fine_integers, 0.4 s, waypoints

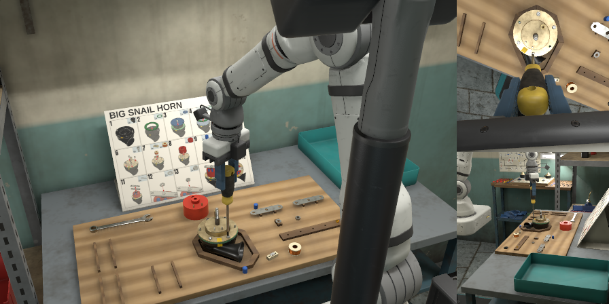R 474 112 1099, 1 1 -100, 48 -87 0, 31. Base. Camera -400 420 1704, 82 -29 -50, -34 -94 -1
47354,11209,109882,-30385,-7853,-212,3136,0,0,0

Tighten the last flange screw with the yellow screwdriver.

47354,11209,110482,-25274,-18350,-218,2158,-33,0,0
